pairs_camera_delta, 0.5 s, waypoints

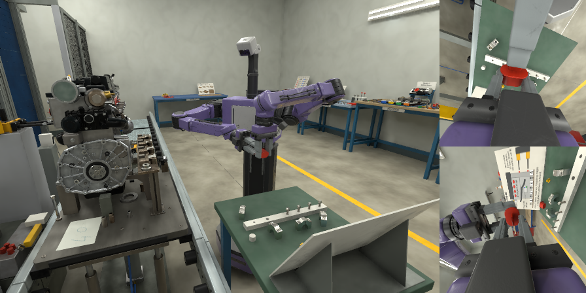R 151 10 994, 48 40 -78, -6 90 43, 26. L 179 30 951, 2 95 31, 87 -16 46, 41. Base. Camera 587, -2 -95 -30

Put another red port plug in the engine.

R: position x=+10 y=+8 z=-16 rotation rx=+0.0 ry=+0.1 rz=+0.0 | L: position x=+0 y=+0 z=+0 grip=-10 | base forward=+0 left=+0 turn_left=+0.0
